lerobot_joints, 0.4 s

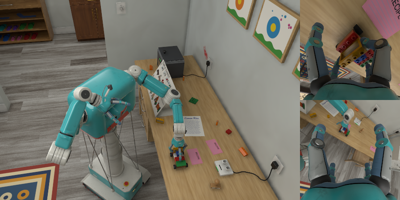R joints 87 72 -11 127 -68 93 -36, 313 -181 533, 51 55 -66, 62 -77 -16, 126, tips 0 -73 123, 72 0 123, 0 72 123, -72 0 123. L joints 68 25 -60 71 -113 90 100, 531 104 67, 3 0 -100, 71 71 2, 56, tips 0 38 122, 76 0 121, 0 -31 122, -76 0 121. Torso joints 412. Base. Camera 954 -828 1412, -43 61 -67, 82 58 1
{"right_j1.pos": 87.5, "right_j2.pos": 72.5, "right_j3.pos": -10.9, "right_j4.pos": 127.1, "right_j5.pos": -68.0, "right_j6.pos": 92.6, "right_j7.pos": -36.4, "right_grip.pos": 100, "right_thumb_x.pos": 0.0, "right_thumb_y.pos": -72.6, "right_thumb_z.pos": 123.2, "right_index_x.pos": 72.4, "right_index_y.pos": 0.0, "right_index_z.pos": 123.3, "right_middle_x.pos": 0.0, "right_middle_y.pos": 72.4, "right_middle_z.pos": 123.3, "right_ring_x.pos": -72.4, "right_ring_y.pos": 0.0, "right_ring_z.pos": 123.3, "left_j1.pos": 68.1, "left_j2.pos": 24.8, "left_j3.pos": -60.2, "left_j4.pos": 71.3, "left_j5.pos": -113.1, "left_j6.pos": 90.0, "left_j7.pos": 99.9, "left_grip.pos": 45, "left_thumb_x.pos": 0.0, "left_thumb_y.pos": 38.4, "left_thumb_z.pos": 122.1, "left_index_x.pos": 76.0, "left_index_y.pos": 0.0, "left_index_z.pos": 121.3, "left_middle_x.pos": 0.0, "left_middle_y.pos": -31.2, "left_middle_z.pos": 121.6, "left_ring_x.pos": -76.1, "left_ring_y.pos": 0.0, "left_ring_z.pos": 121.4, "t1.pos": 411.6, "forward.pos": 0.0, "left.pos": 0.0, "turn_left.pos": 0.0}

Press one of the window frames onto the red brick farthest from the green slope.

{"right_j1.pos": 87.6, "right_j2.pos": 72.4, "right_j3.pos": -11.0, "right_j4.pos": 126.9, "right_j5.pos": -68.0, "right_j6.pos": 92.7, "right_j7.pos": -36.5, "right_grip.pos": 100, "right_thumb_x.pos": 0.0, "right_thumb_y.pos": -72.5, "right_thumb_z.pos": 123.2, "right_index_x.pos": 72.3, "right_index_y.pos": 0.0, "right_index_z.pos": 123.3, "right_middle_x.pos": 0.0, "right_middle_y.pos": 72.3, "right_middle_z.pos": 123.3, "right_ring_x.pos": -72.3, "right_ring_y.pos": 0.0, "right_ring_z.pos": 123.3, "left_j1.pos": 67.9, "left_j2.pos": 24.9, "left_j3.pos": -60.4, "left_j4.pos": 71.3, "left_j5.pos": -112.9, "left_j6.pos": 90.2, "left_j7.pos": 99.8, "left_grip.pos": 34, "left_thumb_x.pos": 0.0, "left_thumb_y.pos": 33.6, "left_thumb_z.pos": 121.1, "left_index_x.pos": 76.4, "left_index_y.pos": 0.0, "left_index_z.pos": 121.1, "left_middle_x.pos": 0.0, "left_middle_y.pos": -23.6, "left_middle_z.pos": 120.1, "left_ring_x.pos": -75.8, "left_ring_y.pos": 0.0, "left_ring_z.pos": 121.5, "t1.pos": 410.9, "forward.pos": 0.0, "left.pos": 0.0, "turn_left.pos": 0.0}
